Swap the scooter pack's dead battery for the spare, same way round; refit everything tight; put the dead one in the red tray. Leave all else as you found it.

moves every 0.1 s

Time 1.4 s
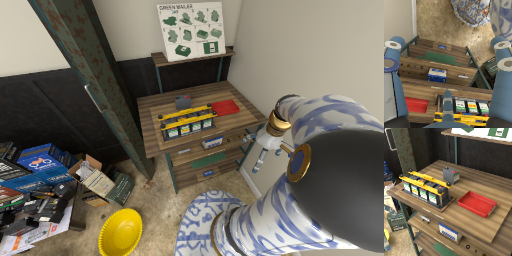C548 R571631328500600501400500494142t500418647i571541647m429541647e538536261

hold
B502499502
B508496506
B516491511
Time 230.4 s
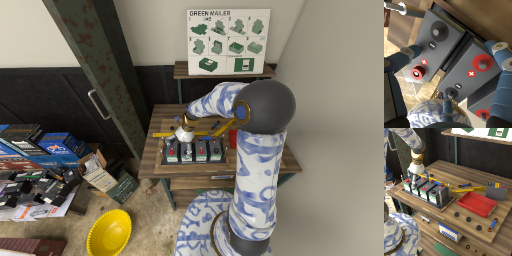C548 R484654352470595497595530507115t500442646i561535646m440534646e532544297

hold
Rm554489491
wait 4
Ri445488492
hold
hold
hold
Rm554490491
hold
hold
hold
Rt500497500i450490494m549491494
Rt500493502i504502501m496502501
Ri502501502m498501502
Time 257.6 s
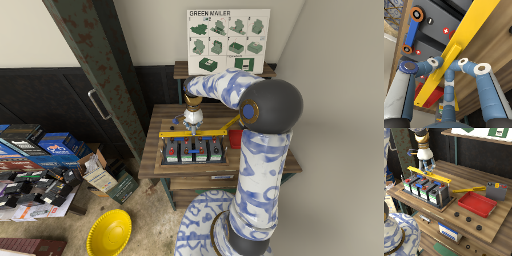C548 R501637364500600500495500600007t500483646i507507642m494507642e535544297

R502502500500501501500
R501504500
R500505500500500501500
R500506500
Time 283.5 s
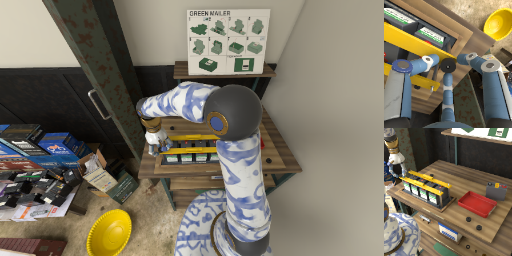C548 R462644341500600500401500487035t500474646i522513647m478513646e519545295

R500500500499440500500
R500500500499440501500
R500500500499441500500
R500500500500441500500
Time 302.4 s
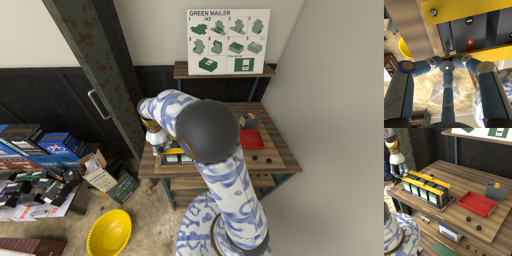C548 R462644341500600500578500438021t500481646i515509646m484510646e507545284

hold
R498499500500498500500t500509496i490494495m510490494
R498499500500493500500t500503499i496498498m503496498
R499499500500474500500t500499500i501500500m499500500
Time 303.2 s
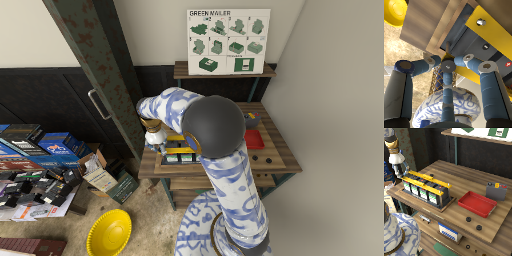C548 R462644341500600500598500520028t500477646i518511646m481511646e510545286

R501500500499442500500t500499500i502500499
R501500500500442500500
R500500500500442501500i502501500
R500500500499441501500t500499500m498501500
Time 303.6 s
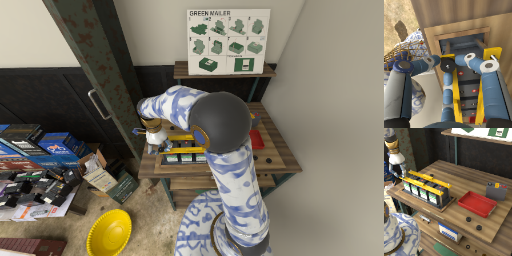C548 R462644341500600500550500587030t500477646i520511646m480512646e512545288

R500500500499441500500t500498501i502502501
R500500500500441500500
R500499500500442500500
R500499500499442500500
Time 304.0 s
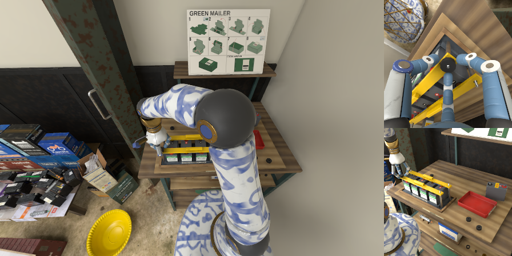C548 R462644341500600501478499598034t500475647i521513647m478513646e515545291

R500500500499442500500i501500500
R501500500499442500500
R501500500499442500500
R500500500499442500500
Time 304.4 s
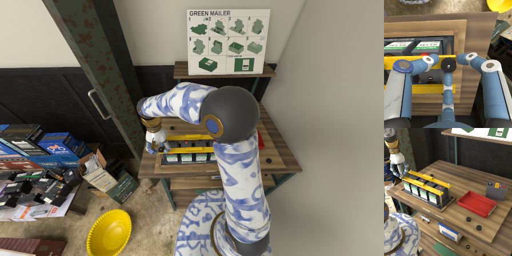C548 R462644341500600500408500539035t500475647i522513647m478513646e517545293

R499500500500441501500
R500499500500442501500
R501499499499442500500
R500500500499442500500
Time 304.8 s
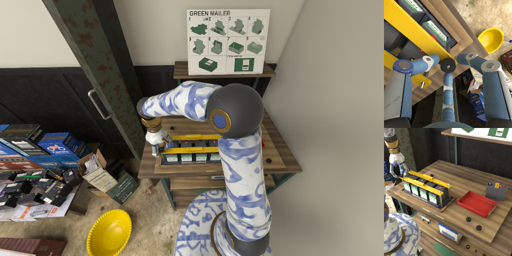C548 R462644341500600500410500457035t500475647i522513647m478513646e520546296

R500500500500441500500
R500500500500442500500
R500500500500446500500
R500500500499465500500
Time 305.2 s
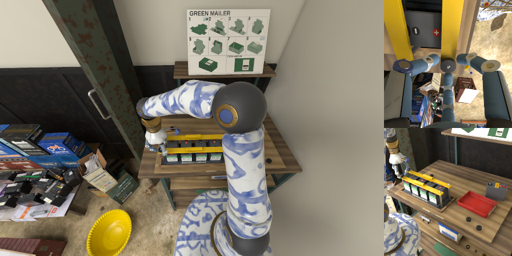C548 R462644341500600500468500405035t500475647i522513647m478513646e523547299

hold
R500500500500498500500
R500500500
Rt500503500i498499500m502499500
R500499500500501500500t500505500i496498500m504498500
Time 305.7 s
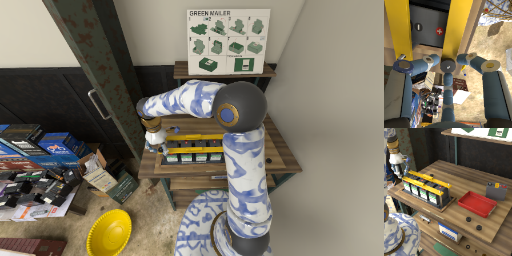C548 R462644341500600500472500404034t500475647i522512647m479513646e523547300

R500499500500502500500t500505500i496498500
R500500500500504500500t500505500i496498500m504497500
R500500500500508500500t500504500i496498500m504497500
R500500500500527500500t500503499i496498499m503498499
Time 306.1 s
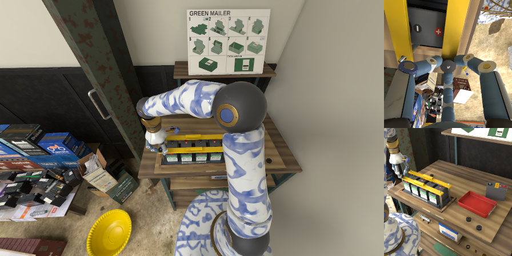C548 R462644341500600500468500405025t500480647i518510647m482511647e523547300

R500500499500548500500t500508496i489494495m509494495
R500500499501559500500t500513493i483491490m515490491
R500500500501561500500t500517491i479489487m519488488
R500499500501561500500t500518490i477488486m521487486
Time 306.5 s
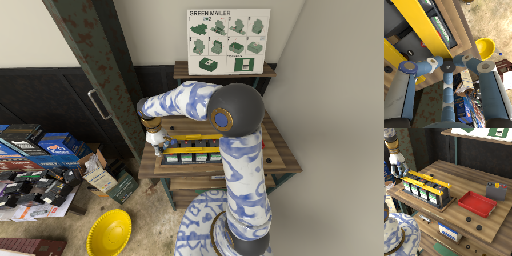C548 R462644341500600500410500456021t500482646i517509646m484510646e520546296

R500499500500561500500t500519490i477488485m522486485
R500499500500561500500
R500499500500561500500
R500499500501561500500
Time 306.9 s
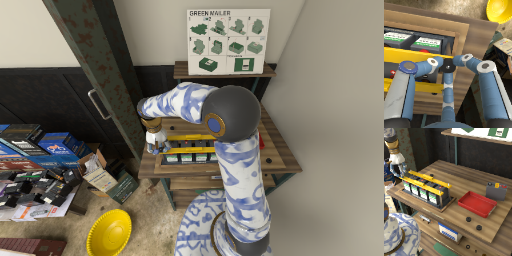C548 R462644341500600500409500542020t500483646i517508645m484510646e517545293

R500499500501561500500
R500499500500561500500i476490486
R500499501500561500500
R500499501500561500500i475492486m521484486
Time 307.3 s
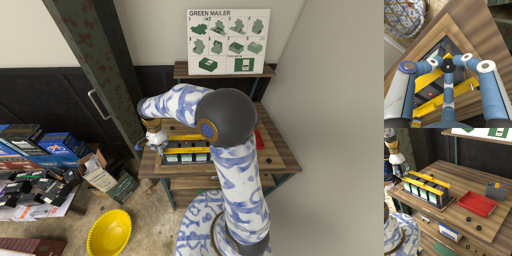C548 R462644341499600500464500593020t500483646i517507645m485511645e515545291

R500499500501562500500
R501499500501562499500
R501499500500562499500m520483486
R500499500500561500500i474492485m517481486
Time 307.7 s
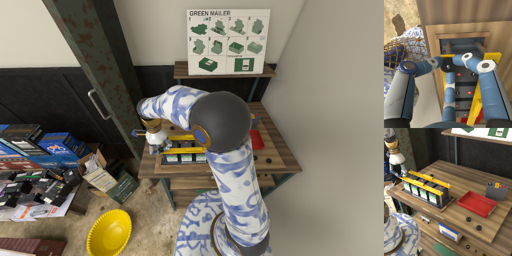C548 R462645341500600500559500581020t500482646i518506646m488513645e512545289

R500499501501561500500i473494485m515479486
R500499501501562499500
R500499501501562499500i472496485m514477486
R501499501501562500500m513475486
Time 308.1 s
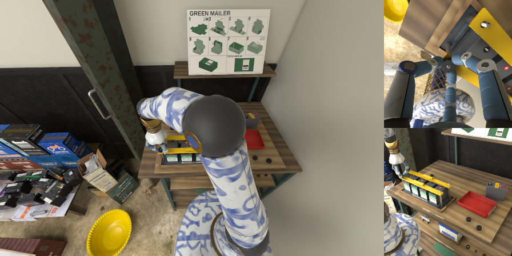C548 R462645341500600500598500517021t500482646i518505645m489515645e510545286

R501499500500558500500i472498486m512472486
R500498498500538500500i476502489m511469486
R500498498500516499500t501519490i476507490m510467485
Rt501519490i474509489
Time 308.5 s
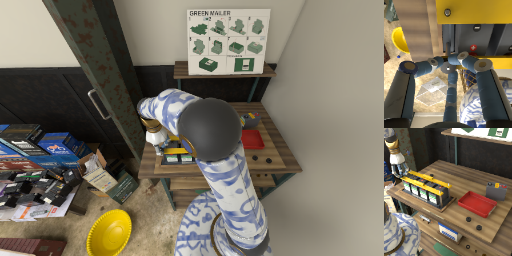C548 R462645341500600500589500453019t500483646i516500644m490517645e508545285

hold
Rt501514493i479506492m510475489
Rt500505498i494500498m504494497
Rt500499500i501500500m499500500
Rt500499500i501501500m498500500
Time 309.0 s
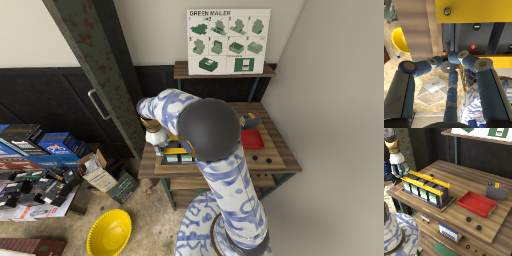C548 R462644341500600500588500453022t500482646i518498644m490518645e508545285

Rt500499500i500503500m497500501
Rt500498500i500503500m497501500
Rt500495499i503506500m495501500
Rt500494500i505508501m493498501
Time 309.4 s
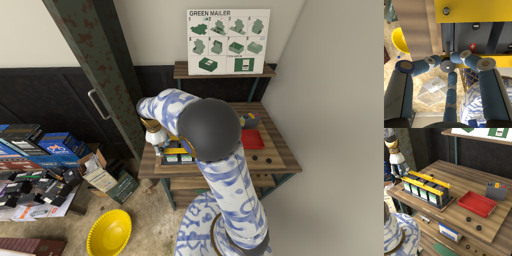C548 R462644341500600500588500453029t500477646i521503645m485518645e508545285

Rt500496500i506509501m493496501
Ri501509501m495496501
Ri499506501m496498501
R500499500
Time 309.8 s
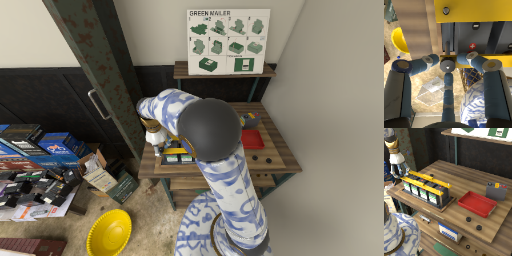C548 R462644341500600500588500453036t500474646i523513646m479514646e508545285

R500497500
R500491500m499499500
R500485503500497500500
R501480516500485501500
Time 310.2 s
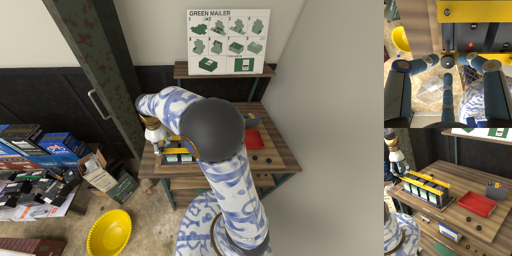C548 R462640342500600500590500457036t500474646i523513646m477513647e509544284

R502480530500472501500
R504487542500459500500
R504495548500450500500
R504500551499446500500
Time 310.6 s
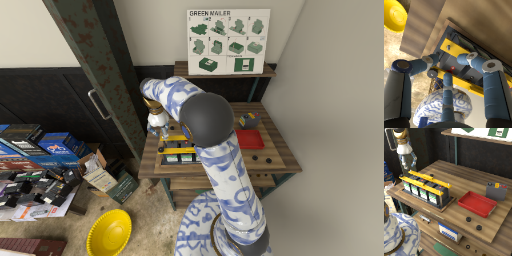C548 R463635360500600500599500517036t500474646i523513646m477513647e508548294

R505503551500446500500
R504511548500446501500
R504520545500446501500
R503528541500446501500
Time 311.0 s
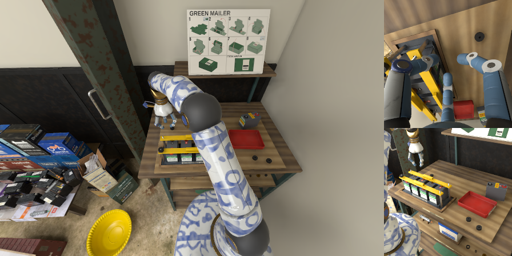C548 R464639378500600499566500575036t500474646i523513646m477513647e506560310

R503534538500445501500
R503536536501445501500
R503537535501447501500
R502535532500456501500
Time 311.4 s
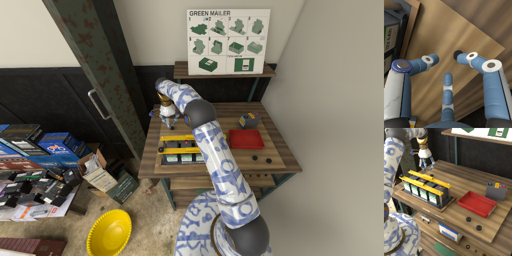C548 R465656395500600499485501599036t500474646i523513646m477513647e507575325

R501532527500467501500
R501525517501481500500
R501516508
R500507502501499500500
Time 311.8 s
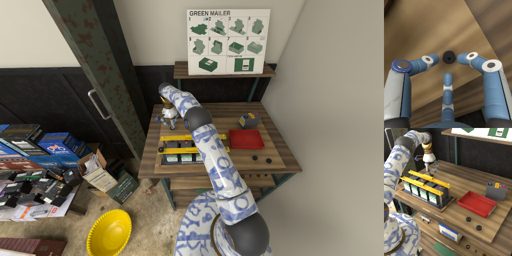C548 R466665401500600500463500593036t500474646i523513646m477513647e506588332

hold
hold
hold
hold
R499506500
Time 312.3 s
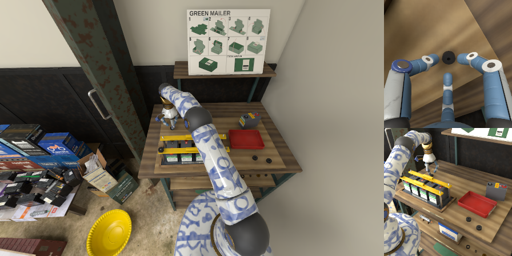C548 R466665401500600500463500593036t500474646i523513646m477513647e506588332

R499512501
R499514501
R500512500
R500509500
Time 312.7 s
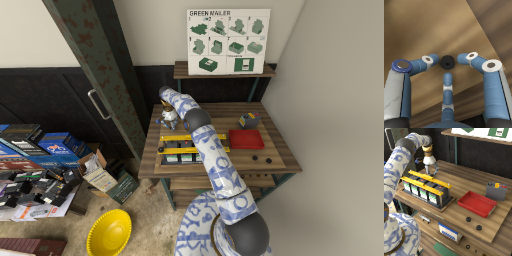C548 R465671402500600500463500593036t500474646i523513646m477513647e505590333

R500506500
hold
hold
hold
Rt500504500i496498500m504498500
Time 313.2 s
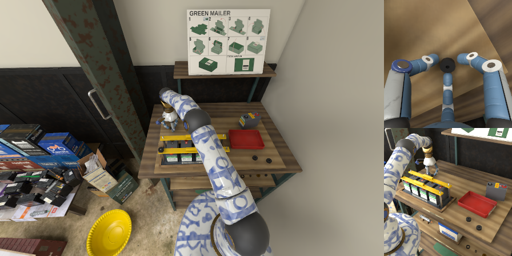C548 R465672402500600500463500593036t500474646i523513646m477513647e505591333

hold
Rt500504500m504498500
Rt500504500i496498500m504498500
Rt500504500m504498500
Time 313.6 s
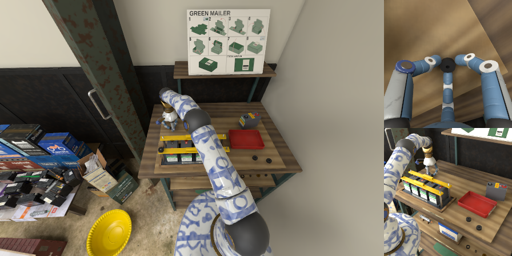C548 R465672402500600500463500593027t500478646i519511646m481511647e505591333

Rt500499500i500501500m501499500
Rt500503498i496497498m505496497
Rt500507496i491495495m510494494
Rt500508497
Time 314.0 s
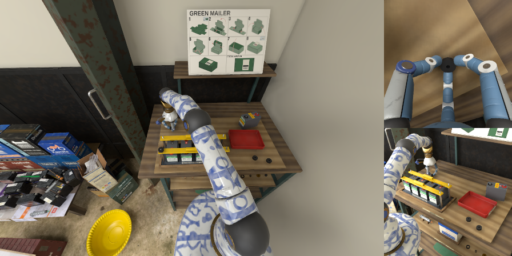C548 R465672402500600500463500593023t500480646i517509646m484509646e505591333

Rt500508497i490495495m510494495
hold
R500499500
R500494499500499500500
